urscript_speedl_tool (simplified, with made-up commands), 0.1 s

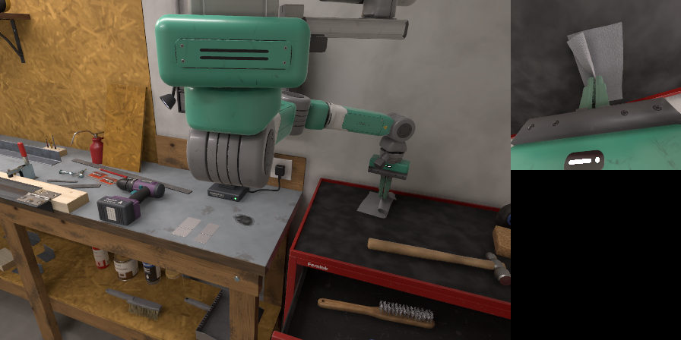R 421 482 895, 0 100 0, -87 0 49, 2. Base. Camera 585, 1 41 91, 100 -2 0

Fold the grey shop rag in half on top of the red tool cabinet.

speedl(in_tool([0.000, 0.000, 0.000, 0.00, 0.00, 0.00]), a=5)
rq_move(245)
set_base([0.000, 0.000, 0.00])
